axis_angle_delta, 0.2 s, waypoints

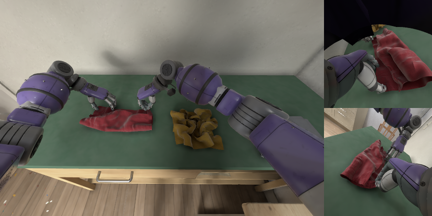R 545 68 169, -1 0 -100, 2 100 0, 0, tips 14 46 121, 16 58 125, 4 50 122, -13 51 122. L 566 287 147, 0 0 -100, -7 100 0, 62, tips 15 -8 125, 21 -85 126, 4 -86 125, -13 -85 122. Base. Head 0 49. Camera 164 0 604, 66 0 -75, 0 -100 0

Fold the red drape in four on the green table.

right position: -0.1 0.0 0.0; rotation: 0.25 -0.03 -0.97 0.7; thumb: 0.5 2.1 -1.1; index: 0.3 -2.0 -0.8; middle: 0.0 -0.2 -0.1; ring: 0.0 0.1 0.0
left position: 0.0 0.0 -0.5; rotation: 0.16 -0.59 0.79 0.6; gripper: 5.5; thumb: 0.1 -0.9 -0.1; index: -0.1 0.5 0.0; middle: 0.0 0.2 0.0; ring: 0.0 0.5 0.0
base: 0.0 0.0 0.0
head: 0.5 -0.3
